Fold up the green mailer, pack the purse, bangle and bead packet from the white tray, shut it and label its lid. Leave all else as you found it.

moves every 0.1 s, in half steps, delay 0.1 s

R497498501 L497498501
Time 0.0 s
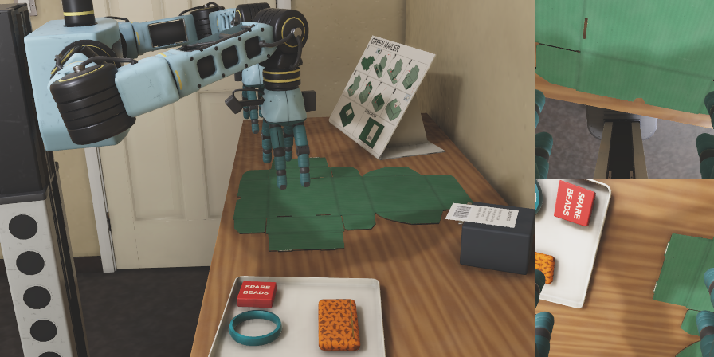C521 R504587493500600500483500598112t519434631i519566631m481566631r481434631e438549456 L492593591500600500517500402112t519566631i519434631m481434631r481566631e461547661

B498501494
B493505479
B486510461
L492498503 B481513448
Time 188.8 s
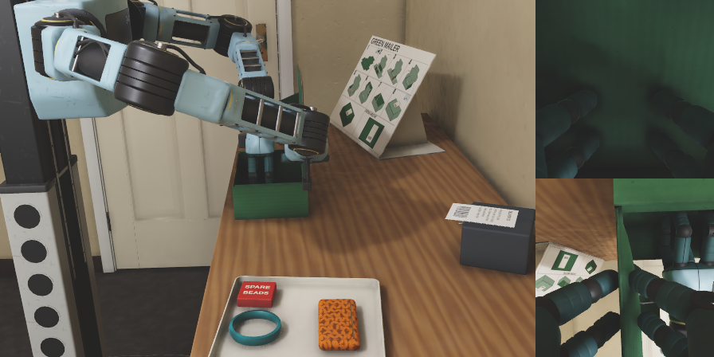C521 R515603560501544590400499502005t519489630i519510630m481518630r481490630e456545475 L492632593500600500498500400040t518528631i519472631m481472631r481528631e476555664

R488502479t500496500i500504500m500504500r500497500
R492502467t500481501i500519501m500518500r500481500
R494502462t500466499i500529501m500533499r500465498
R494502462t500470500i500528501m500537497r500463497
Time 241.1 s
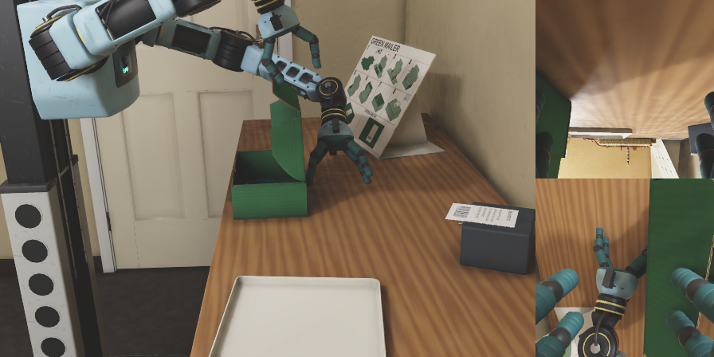C521 R515563578534594499406534501067t519459631i519541631m481541631r481459631e469513506 L535624578499567426600500498112t518566631i519434631m481435631r481566631e475563659

R512500499501500507500
R501498498
hold
hold
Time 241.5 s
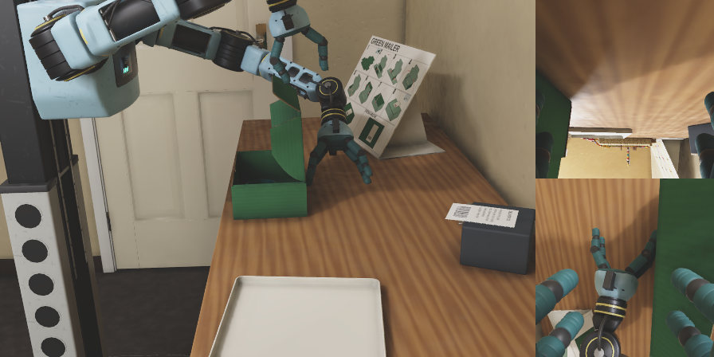C521 R517563578529596500404529501067t519459631i519541631m481541631r481459631e471515508 L535624578499567426600500498112t518566631i519434631m481435631r481566631e475563660

hold
hold
R484510501 L495498502501498498500
R470522501 L492498503
R457528501
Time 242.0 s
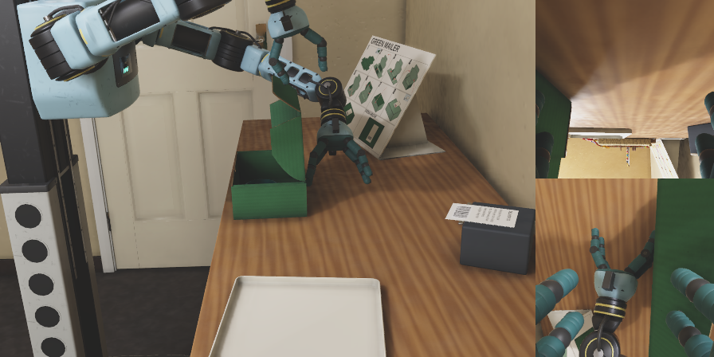C521 R516564578529596500404529501067t519459631i519541631m481541631r481459631e471515508 L535624578499567426600500499112t518566631i519434631m481435631r481566631e474563660

R453528501
R452528499
R453528500500500500500
R453530500e497500492
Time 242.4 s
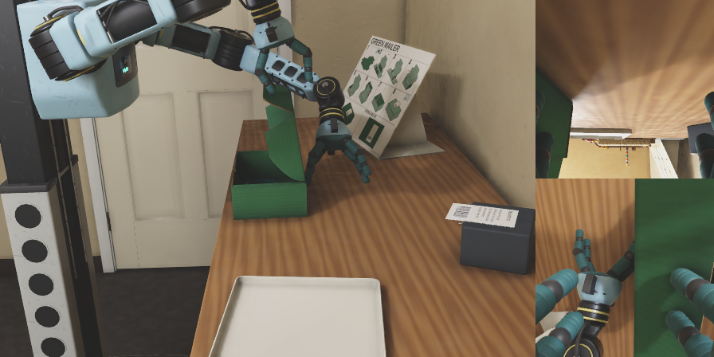C521 R508569578529596500404529501066t519459631i519541631m481541631r481459631e470516505 L534624579500567426600500499112t518566631i519434631m481435631r481566631e474563661

R455530500i500501500m500501500
R456532499
R458534500
R461538499m500502500
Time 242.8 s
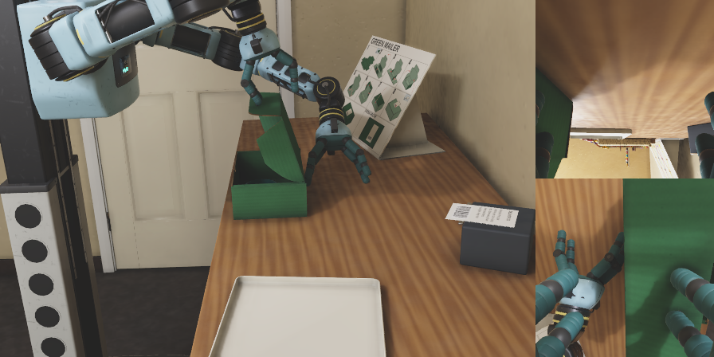C521 R501575578530596500404530501066t519459631i519541631m481541631r481459631e470516504 L534624578500567426600500499112t518566631i519434631m481435631r481566631e474563661

R462540500
R462540500
R465538499
R476528499
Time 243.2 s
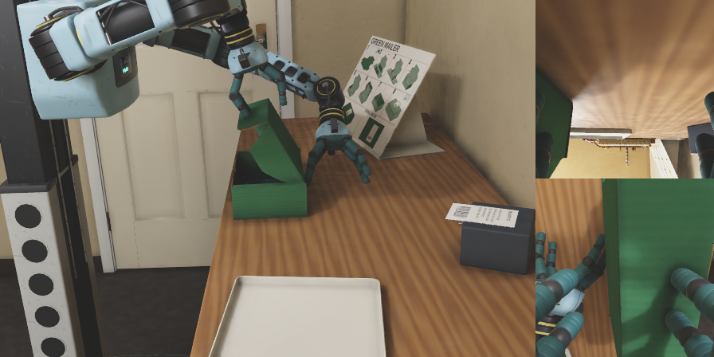C521 R494582578529596500404529501067t519459631i519542631m481541631r481459631e470518503 L534624578500567426600500499112t518566631i519434631m481435631r481566631e474563661

Rm500503499
hold
Rm500502500
Rm500500501
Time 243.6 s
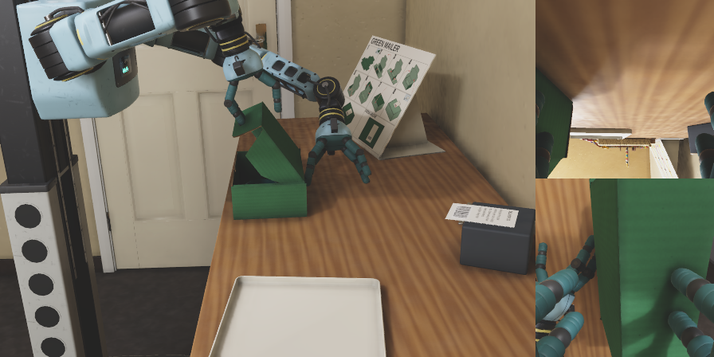C521 R492584578529596500404529501067t519459631i519542631m481543631r481459631e471519503 L534624578500567426600500499112t518566631i519434631m481435631r481566631e474563661

Rm500499500
R496502498m500498500
R491516500 L497498501498498499500
R483532498 L496498503
R480544499500498500500
R482546500
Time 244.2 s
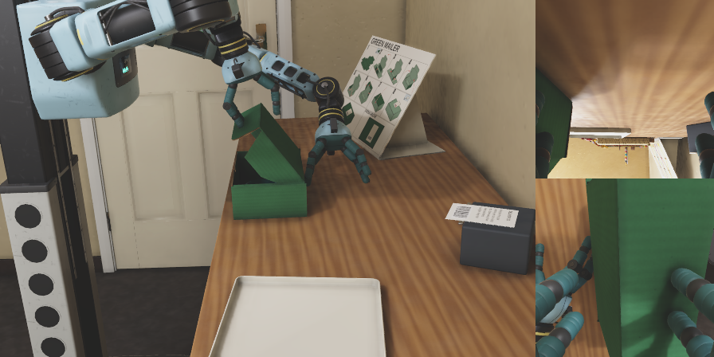C521 R492586578529596499404529501067t519459631i519541631m481542631r481459631e471520504 L534624579500567426600499500112t518566631i519434631m481435631r481566631e474563662

R485546499
R489544499
R492542498
R496540498i500499501m500499501
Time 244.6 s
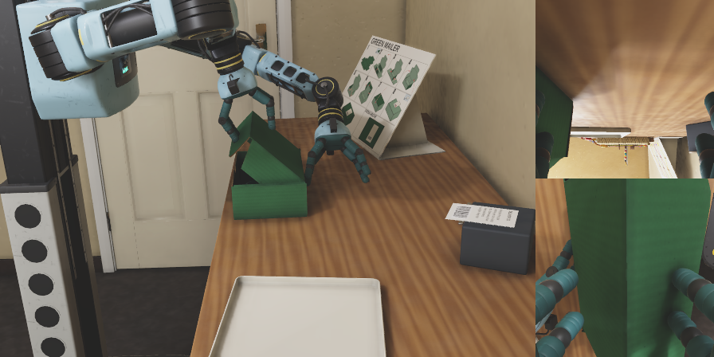C521 R488595578529596500404529500068t519459631i519542631m481542631r481459631e472523504 L534624579501567425600499500112t518566631i519434631m481435631r481566631e474563662

R498538499m500498501
R500534500i500498501
R503530499 L496500498
R504528500i500496500m500496500e504508506 Li500498500
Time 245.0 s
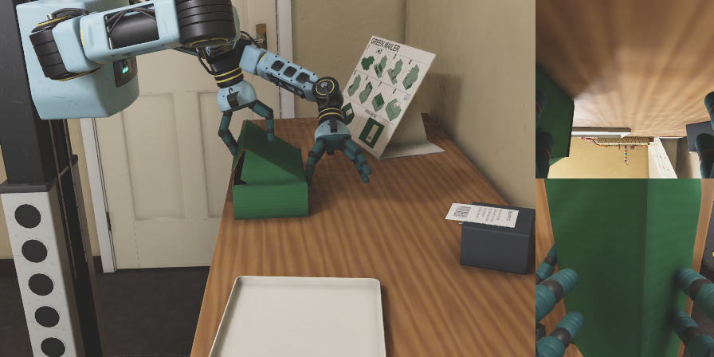C521 R488601578528596500404528500069t519459631i519544631m481544631r481459631e473527505 L534624579501567425600499500112t518566631i519435631m481435631r481566631e474563662

R503528499 Lm500499500
R500526500i500495500m500495500 Li500497499m500498499
R498526499m500495500
R496524498i500495500m500495500 Li500496498
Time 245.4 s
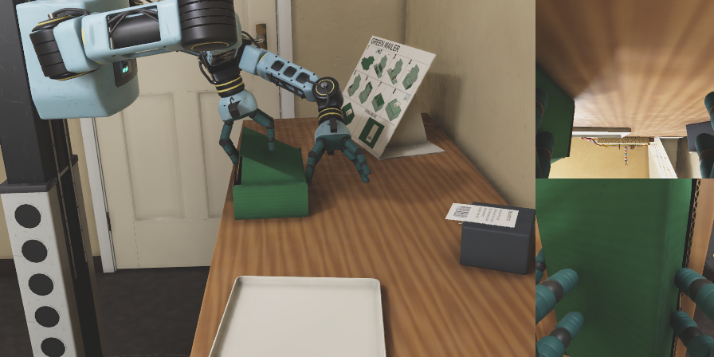C521 R488606578528596500404528500069t519459631i519543631m481543631r481459631e474528506 L534624579500567425600499500112t518566631i519436632m481435632r481566631e474563662

R496522498500500504500m500495500 Lm500497499
R498516499499500511500i500495500m500495500 Li500495498
R501512498500500518500i500495500m500495500 Lm500497499
R501510498499500520500 Li500495498m500496499
